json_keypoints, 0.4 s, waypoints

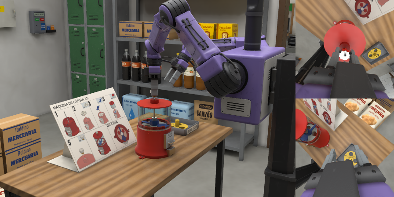R 552 -265 1046, 36 45 -82, 78 -63 0, 60. L 476 15 1048, 0 0 -100, 54 -84 0, 33. Base. Camera -351 1366 1420, 52 -82 -25, -84 -54 0
{"right": {"points": [509.4, -319.2, 1143.7, 521.3, -240.2, 1045.7, 583.6, -290.1, 1045.6]}, "left": {"points": [476.2, 15.3, 1167.6, 490.4, -7.1, 1047.6, 461.5, 37.6, 1047.6]}, "base": [0.0, 0.0, 0.000]}

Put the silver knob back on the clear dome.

{"right": {"points": [509.4, -319.1, 1143.8, 521.3, -240.1, 1045.8, 583.6, -290.0, 1045.6]}, "left": {"points": [475.9, 15.8, 1156.8, 481.2, 7.3, 1036.8, 470.3, 24.1, 1036.8]}}
